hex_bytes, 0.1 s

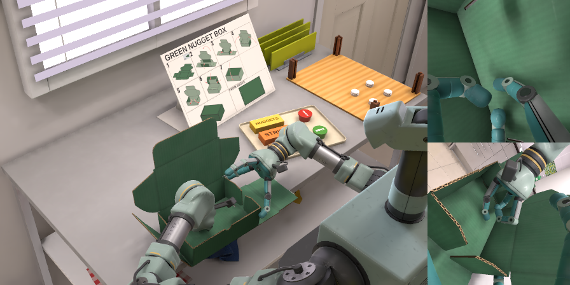R 61 1065 1113, -74 30 -60, -66 -48 57, 142, tips 0 -99 134, 70 40 145, -85 49 137. L -34 1148 1069, 4 86 50, 73 32 -60, 10, tips 0 -1 146, 17 -9 108, -16 -10 108. Base. Camera 1164, 0 63 78, 100 0 0

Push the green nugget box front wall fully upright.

8008008008008008004D280086182579B7C47FD8567CC7FB800800800800800800DC5800800800800800800800800800800800800
